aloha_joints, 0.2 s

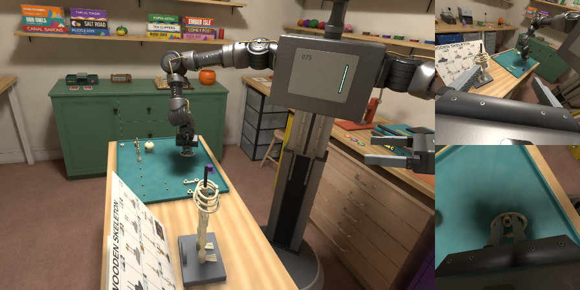R joints 57 74 -120 107 -61 -23 96, 128 -562 53, -41 -22 -88, -46 89 0, 19. L joints 86 56 -86 97 -31 52 -116, 525 182 468, -13 -95 -28, -99 13 0, 110. Torso joints 875. Base. Camera 1179 77 726, -81 -36 -45, -44 89 8
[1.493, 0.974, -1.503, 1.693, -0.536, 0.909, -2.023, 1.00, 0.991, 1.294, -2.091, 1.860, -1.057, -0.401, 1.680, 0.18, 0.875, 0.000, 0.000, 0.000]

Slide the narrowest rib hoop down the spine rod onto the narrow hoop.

[1.495, 0.971, -1.504, 1.687, -0.538, 0.912, -2.022, 1.00, 1.093, 1.213, -2.101, 1.984, -1.219, -0.455, 1.783, 0.09, 0.873, 0.000, 0.000, 0.000]
